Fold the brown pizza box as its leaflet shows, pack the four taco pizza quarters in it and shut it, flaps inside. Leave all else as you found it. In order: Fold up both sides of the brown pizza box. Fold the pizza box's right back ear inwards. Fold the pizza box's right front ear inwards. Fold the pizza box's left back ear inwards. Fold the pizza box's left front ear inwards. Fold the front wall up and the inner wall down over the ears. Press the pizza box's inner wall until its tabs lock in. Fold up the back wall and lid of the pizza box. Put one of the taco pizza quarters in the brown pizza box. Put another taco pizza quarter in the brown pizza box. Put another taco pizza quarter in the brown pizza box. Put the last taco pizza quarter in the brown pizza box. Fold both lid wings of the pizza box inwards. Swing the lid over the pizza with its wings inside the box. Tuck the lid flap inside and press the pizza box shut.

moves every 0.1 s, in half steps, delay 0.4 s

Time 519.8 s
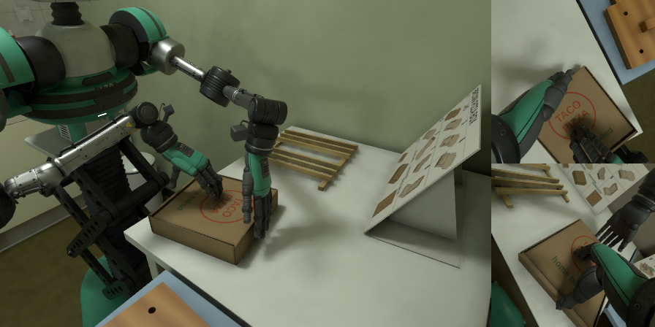C530 R463607412494600504598507483096t516487622i521606624m504607625r487607622l472604602e382571356 L486602392430568520448431551030t555396574i527356597m505347602r482355597l460377585e479561475

R493466449503500501500 L525440565
R487472437502500499500 L520452576
R481476422500502496500m500501500e432460468 L515462584
R479478416500502494500e423454472 L513470591501502502500e519498583
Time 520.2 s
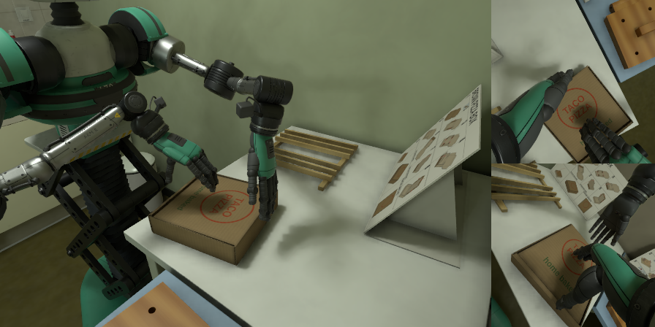C530 R462598408501600499598499483096t516487623i521606624m504604626r487607622l472604602e380569353 L490591397430569519448432551030t555396574i527356597m505347602r482355597l460377585e482557478

R477478417 L514472593e516484588
R477480417499500496500 L516472592e513476589
R478480414498500494500 L516474592e508472589
R478480414500500494500 L516472592e502476585
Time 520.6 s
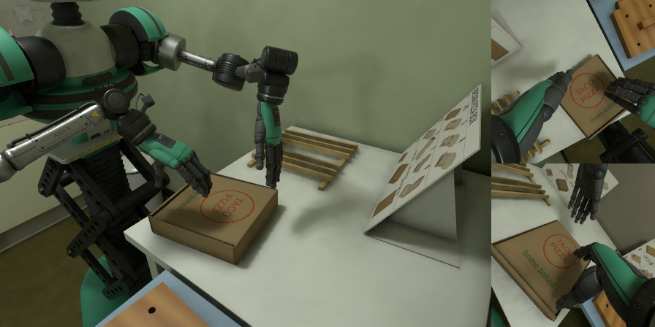C530 R459592394503600500598497482096t516488623i521606624m504606626r487607622l472604602e370562347 L494581414430569519447432551030t555396574i527356597m505347602r482355597l460377585e488555492

R477480417500500496500 L515472591
R483486444 L510480560
R494494479499500498500 L505492524
hold
